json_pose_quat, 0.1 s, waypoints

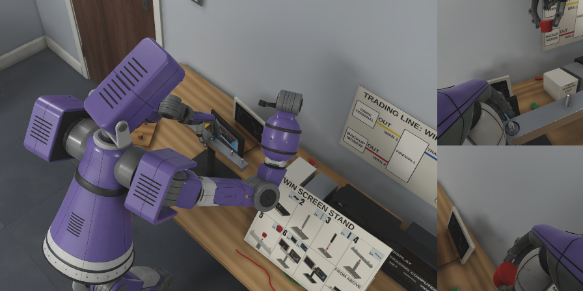R 560 -315 1101, 0 0 -100, 98 21 0, 30, tips 15 24 124, 24 70 125, 7 70 125, -10 43 56. L 432 -101 991, -8 -38 -92, -97 25 -2, 41, tips 15 -18 125, 21 -74 125, 4 -75 125, -12 -75 122. Base. Camera -533 -695 2320, 55 32 -77, 54 -84 3
{"right": {"position": [0.560, -0.315, 1.101], "rotation": [0.000, 0.628, 0.778, -0.002], "gripper": 0.030, "thumb": [0.015, 0.024, 0.124], "index": [0.024, 0.070, 0.125], "middle": [0.007, 0.070, 0.125], "ring": [-0.010, 0.043, 0.056]}, "left": {"position": [0.432, -0.101, 0.991], "rotation": [0.149, 0.597, -0.778, 0.127], "gripper": 0.041, "thumb": [0.015, -0.018, 0.125], "index": [0.021, -0.074, 0.125], "middle": [0.004, -0.075, 0.125], "ring": [-0.012, -0.075, 0.122]}, "base": [0.000, 0.000, 0.000]}

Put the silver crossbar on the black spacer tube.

{"right": {"position": [0.544, -0.289, 1.096], "rotation": [0.000, 0.624, 0.781, -0.002], "gripper": 0.016, "thumb": [0.018, 0.042, 0.119], "index": [0.022, 0.060, 0.123], "middle": [0.007, 0.064, 0.123]}, "left": {"position": [0.432, -0.099, 1.015], "gripper": 0.051, "thumb": [0.015, -0.015, 0.125], "index": [0.021, -0.079, 0.125], "middle": [0.004, -0.079, 0.125], "ring": [-0.012, -0.079, 0.122]}}
